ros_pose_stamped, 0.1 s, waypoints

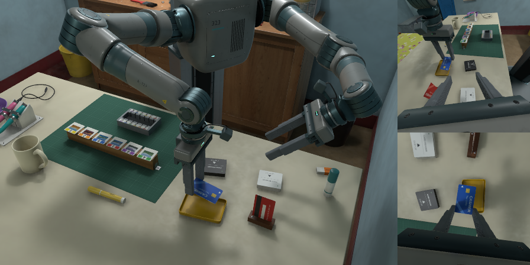R 595 -403 58, 0 0 -100, 57 -82 0, 53. L 648 -190 147, -46 -61 -64, -80 60 0, 74. Camera 1205 -727 787, -68 38 -62, 49 87 0
right_pose: {position: {x: 0.5955, y: -0.4028, z: 0.0575}, orientation: {x: -0.955, y: -0.298, z: -0.003, w: 0.002}}
right_gripper: {position: 0.0531}
left_pose: {position: {x: 0.6481, y: -0.1901, z: 0.1467}, orientation: {x: 0.404, y: -0.812, z: 0.189, w: 0.377}}
left_gripper: {position: 0.0740}

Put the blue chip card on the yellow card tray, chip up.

right_pose: {position: {x: 0.6183, y: -0.4272, z: 0.0521}, orientation: {x: -0.928, y: -0.373, z: 0.002, w: -0.006}}
right_gripper: {position: 0.0482}
left_pose: {position: {x: 0.6469, y: -0.1902, z: 0.1465}, orientation: {x: 0.403, y: -0.813, z: 0.186, w: 0.376}}
